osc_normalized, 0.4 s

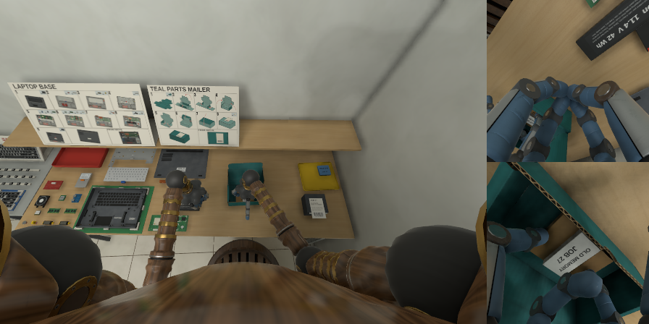R 484 -16 39, 7 6 -100, -5 100 6, 76, tips 0 -49 179, 141 0 162, 0 47 181, 26 0 114. L 416 231 149, 4 -14 -99, -4 99 -14, 0, tips 0 11 178, 15 2 178, 1 -8 177, -14 2 178. Base. Head 0 60. Camera 100 1 1109, 50 0 -87, 0 -100 0

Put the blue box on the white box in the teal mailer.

[-0.013, 0.002, 0.162, -0.065, -0.077, -0.014, 0.14, 0.000, 0.000, 0.000, 0.000, 0.000, 0.000, 0.000, 0.051, 0.001, 0.000, 0.000, 0.000, 0.000, 0.000, 0.000, 0.000, 0.000, 0.000, 1.00, 0.000, 0.000, 0.000, 0.000, 0.000, 0.000, 0.000, 0.000, 0.000, 0.000, 0.000, 0.000, 0.000, 0.000, 0.000, 0.000, 0.000]
